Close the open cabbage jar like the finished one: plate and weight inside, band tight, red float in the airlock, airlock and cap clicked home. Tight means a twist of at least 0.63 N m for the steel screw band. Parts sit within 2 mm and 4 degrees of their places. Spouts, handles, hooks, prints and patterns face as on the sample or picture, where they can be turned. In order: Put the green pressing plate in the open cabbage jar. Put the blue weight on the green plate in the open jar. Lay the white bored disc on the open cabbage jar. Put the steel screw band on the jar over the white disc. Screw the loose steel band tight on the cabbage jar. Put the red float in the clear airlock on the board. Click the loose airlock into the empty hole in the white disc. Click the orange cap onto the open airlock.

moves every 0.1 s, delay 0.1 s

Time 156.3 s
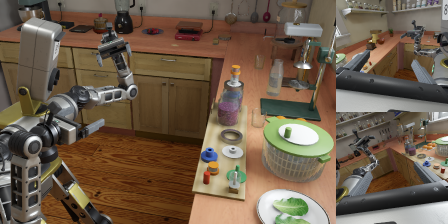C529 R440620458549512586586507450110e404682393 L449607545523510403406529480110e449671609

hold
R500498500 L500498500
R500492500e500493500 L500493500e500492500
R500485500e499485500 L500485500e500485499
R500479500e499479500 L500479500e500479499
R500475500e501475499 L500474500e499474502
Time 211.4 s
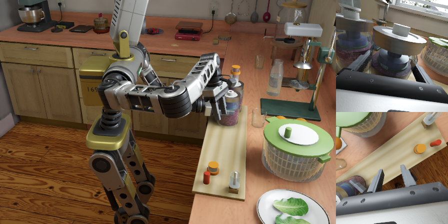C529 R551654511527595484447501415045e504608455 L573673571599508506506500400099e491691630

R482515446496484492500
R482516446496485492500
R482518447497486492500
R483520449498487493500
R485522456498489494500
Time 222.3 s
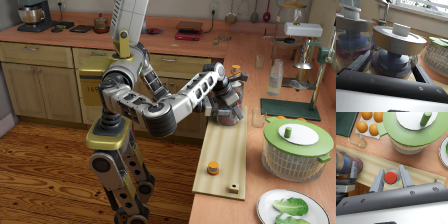C529 R568648513551585517531500405038e495616446 L573673571599508507507500400099e491691630

R506484561500487499500
R506486561501488499500
R506487560501489500500
R506490554500491500500
R505492545500493499500
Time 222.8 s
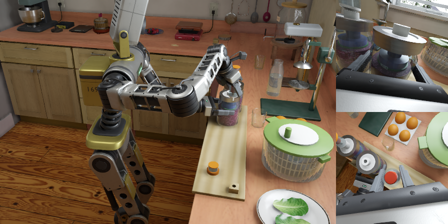C529 R571640546546585528552500414038e512610465 L573673571599508507507500400099e491691630

R503495531500495499500
R502498519
R501500509501499500500
hold
hold
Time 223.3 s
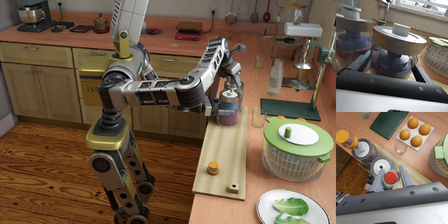C529 R572639558544584531557500418038e518608477 L573673571599508506506500400099e491691630

R501500504
R501500510
R502500519
R504500526e507493524
R504504529
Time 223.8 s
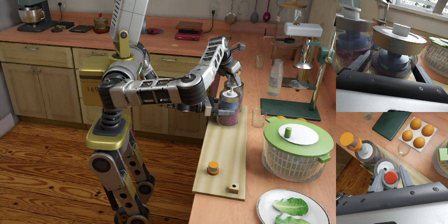C529 R572639564544584531557500418038e520608481 L573673571599508506506500400099e491691630

R503507525
R502510515
R500510506
R500510500
R500509499
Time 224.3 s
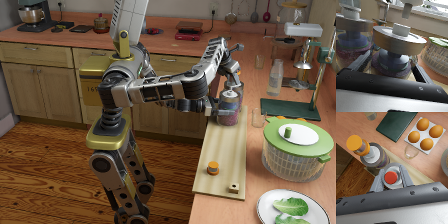C529 R573643573544584531557500418038e522608490 L573673571599508506506500400099e491691630

R500511500
R500513500
R500512500
R500509499
hold
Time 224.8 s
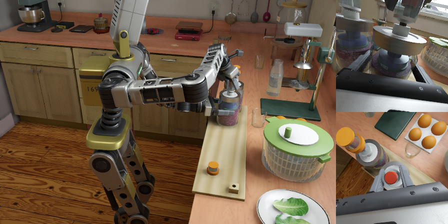C529 R574649573544584531557500418038e523611489 L573673571599508506506500400099e491691630

R500501499
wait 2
R500505499499500501500
R500509499
R500514499498500502500
R501520499498500503500
R501524499497500504500
R501527499
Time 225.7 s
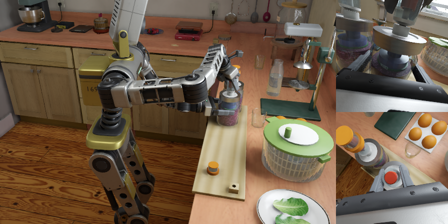C529 R574649573544584531557500418038e523612489 L573673571599508506506500400099e491690630

R501527499
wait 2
R501523499
R501519499498500503500
R500511498499500502500
R500504498499500501500
R500500498500500500500
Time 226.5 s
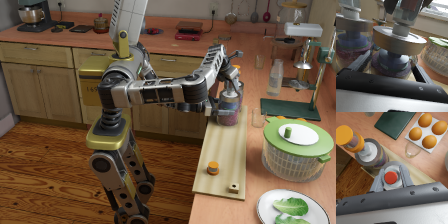C529 R574650573544584531557500418038e523612489 L573673571599508506506500400099e491691630

R500498499
R500497499
hold
hold
R500497499500500500523
hold
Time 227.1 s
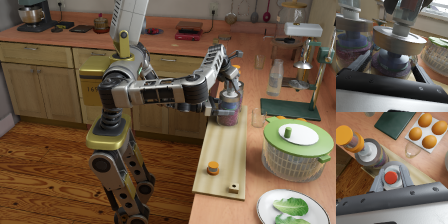C529 R574650573544584531557500418038e523612489 L573673571599508506506500400099e491691630

hold
R500500500
hold
hold
R498494499
R496487498
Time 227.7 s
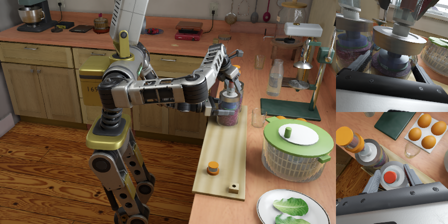C529 R574649572544584531557500418061e523611489 L573673571599508506506500400099e491691630

R492480495500501500500
R487478491
R479483481500503500500
R474491468500505500500
R472500456500507500500
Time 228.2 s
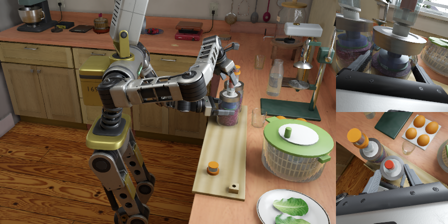C529 R566639566546584530554500416061e520607484 L573673571599508506506500400099e491691630

R473508448500509500500
R475514443500510500500
R477518442500510501500e468509452
R479521442499510501500e464509455
R481523442499511501500
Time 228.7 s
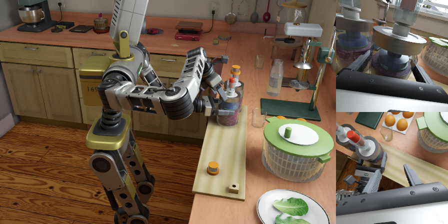C529 R553645537550584522540500408061e508609459 L573673571599508506506500400099e491691630

R483524442500511500500
R484525443500511500500
R485527444500511501500
R487528444500511501500
R490530444499510500500
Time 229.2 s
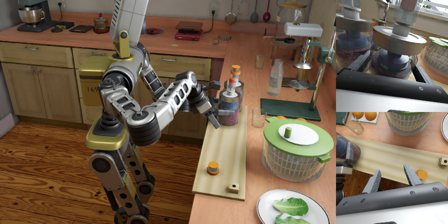C529 R545658507553584512520501402061e484618439 L573673571599508506506500400099e491691630

R492532446499509500500
R497532454500507500500
R502529464500506500500
R505522477499504500500
R505515488
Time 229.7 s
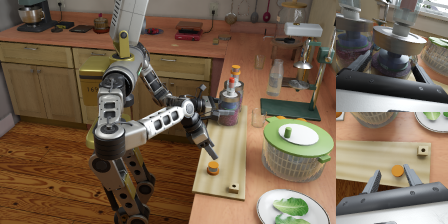C529 R543674482554584504506500400061e461625431 L573673571599508506506500400099e491691630

R503507496500501500500
R501502499
hold
hold
R500506500
R501512501
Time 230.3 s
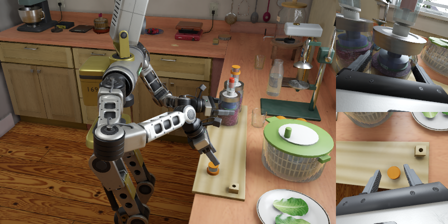C529 R544677481554584503505500400061e461626431 L573673571599508506506500400099e491691630

R501520501
R501525501
R500521500
R500513500
R500505500
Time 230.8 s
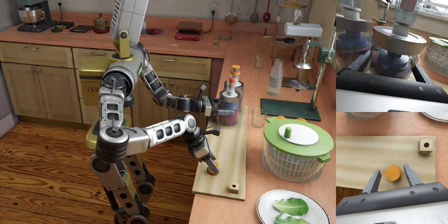C529 R545687481554584503505500400061e462628431 L573673571599508506506500400099e491691630

hold
R500500500
R500500500500500500460
R500500500500500500460
R500500500500500500460
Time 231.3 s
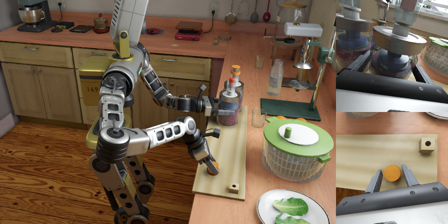C529 R545688481555584503505500400038e463628432 L573673571599508506506500400099e491691630

R500500500500500500490
R500500500500500500490
R500500500500500500490
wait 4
R500494500
R500487502
R502476508500498500500e505493500
R504468517500496500500e511491501
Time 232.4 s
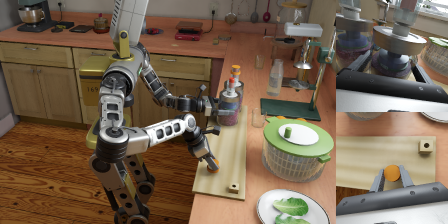C529 R545684482554584503505500400037e462628431 L573673571599508506506500400099e491691630

R507461528500493500500e521491503
R508459538500492500500e530490507
R510459544500490500500e539486512
R510462547500489500500
R511463548500489500500
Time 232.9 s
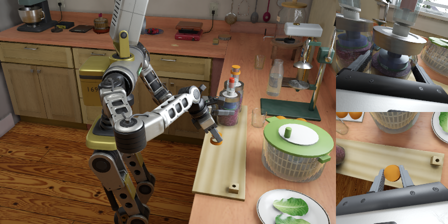C529 R549663500554584511520500402037e475622435 L573673571599508506506500400099e491691630

R511464548500489500500
R511466550500489500500
R511467550500489500500
R512468551501489500500e535480532
R513469551501489500500e532478536
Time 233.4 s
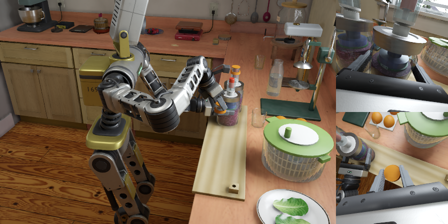C529 R554645526550584521539500408037e497613448 L573673571599508506506500400099e491691630

R513471552500489500500e530480539
R514474551500490499500e527483540
R514479546501493499500
R512484539501495499500
R509491527500496500500
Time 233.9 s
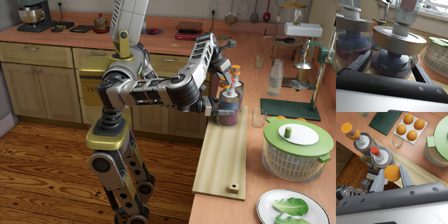C529 R561631552546584529554500416037e512603468 L573673571599508506506500400099e491691630

R506496517
R504498507
R501499502
hold
hold
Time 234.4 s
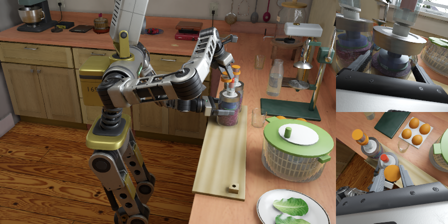C529 R563630559545584530556500417037e516601476 L573673571599508506506500400099e491691630

R503500504
R507501509
R512501517
R516501523
R516504524
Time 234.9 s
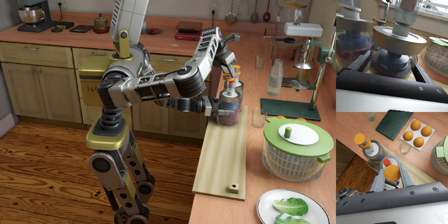C529 R567630564545584530556500417037e517601480 L573673571599508506506500400099e491691630

R514508520
R509510512
R503511505
R500509500
R500507499
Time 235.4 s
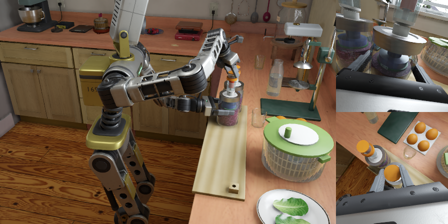C529 R572634571545584530556500417037e521603489 L573673571599508506506500400099e491691630

R500506500
R500507500
R500506500
R500505500
R500504500
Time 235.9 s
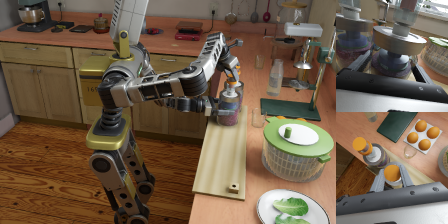C529 R572638571545584531556500417037e521605489 L573673571599508506506500400099e491691630

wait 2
R500505500
R500510500499499501500
R501515500498499502500
R501520500498500504500
R501524500
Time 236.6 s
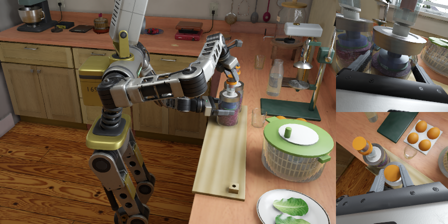C529 R572638571545584531557500418037e521605488 L573673571599508506506500400099e491691630

R501527499497500504500
R501528499
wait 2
R501524499
R501520499498500503500
R501512499499500502500
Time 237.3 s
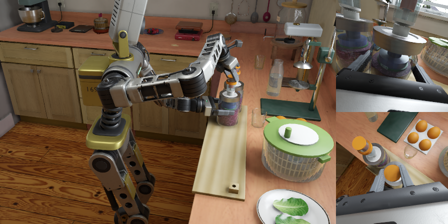C529 R572638571545584531557500418037e521605488 L573673571599508506506500400099e491691630

R501505499499500501500
R501501499
R501499499
R501498499
hold
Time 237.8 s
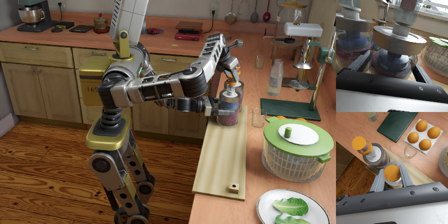C529 R572638571545584531557500418037e521605488 L573673571599508506506500400099e491691630

hold
hold
R499498499500500499533 L499500500500500500510
hold
R499499500
L500501500
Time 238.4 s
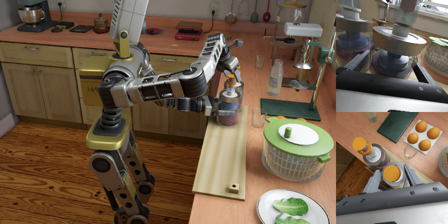C529 R572637571545583531557500418070e521605488 L573673571599508506506500400109e491691630

hold
hold
hold
R498495498 L494500500
R495488496 L486499499
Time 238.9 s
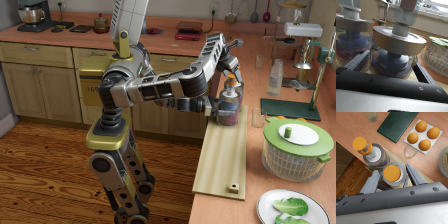C529 R572637571545584531557500418070e521605488 L573673571599509506506500400109e491691630

R490476493 L473498498
R485467491500500500540 L463497498
R482463488 L457496498
R482465488 L459496498
R487474491 L469497498
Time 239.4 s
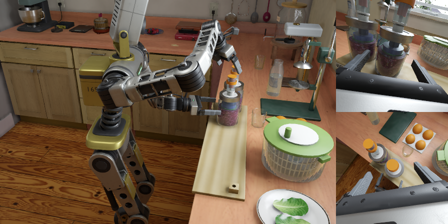C529 R565622566545584531557500418110e518599485 L556671570599509506506500400109e484694631

R491485495 L481499499
R496494497 L492500500
L498500500
hold
hold
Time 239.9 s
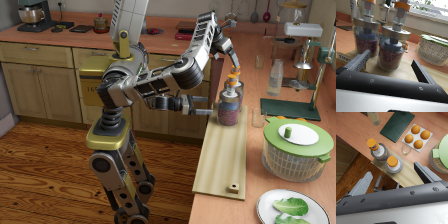C529 R562616564545584531557500418110e516595483 L548671569599509506506500400109e479695630

hold
hold
hold
hold
hold
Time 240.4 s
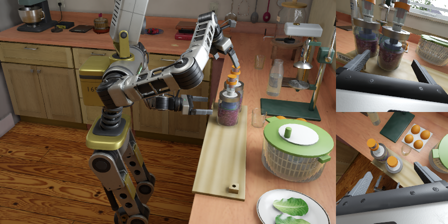C529 R562616564545584531557500418110e516595483 L548671569599509506506500400109e479695630

hold
hold
hold
hold
hold
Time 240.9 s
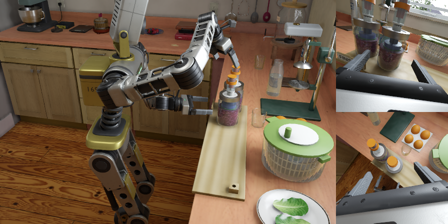C529 R562616564545584531557500418110e516595483 L548671569599509506506500400109e479695630

done
